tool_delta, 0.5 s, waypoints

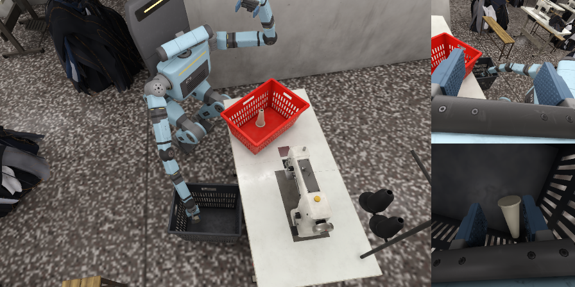R -299 1979 626, 13 94 -31, -93 0 -36, 50. L 99 856 1404, -45 7 -89, -89 -11 44, 94. Camera 2165, -6 84 54, 100 8 0

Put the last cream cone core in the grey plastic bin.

R545448314504503486500
